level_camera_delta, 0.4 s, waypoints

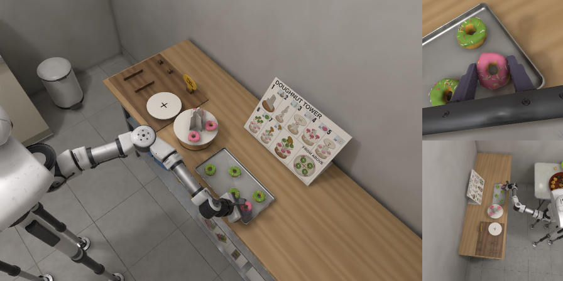R 217 1224 464, 72 64 27, 35 1 -94, 47. Base. Camera 1247, 5 84 54, 100 -6 0

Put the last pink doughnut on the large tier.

R489468509500502500499 B500500500
